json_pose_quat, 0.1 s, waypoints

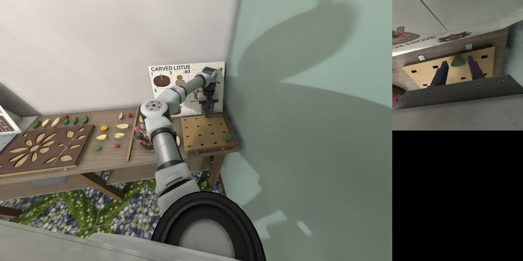R 864 44 857, -5 -2 -100, 31 -95 1, 46. Base. Camera 247 13 1389, 64 10 -76, 16 -99 0
{"arm": {"position": [0.864, 0.044, 0.857], "rotation": [0.007, 0.988, 0.155, -0.025], "gripper": 0.046}, "base": [0.000, 0.000, 0.000]}

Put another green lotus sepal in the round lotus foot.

{"arm": {"gripper": 0.031}, "base": [0.000, 0.001, 0.000]}
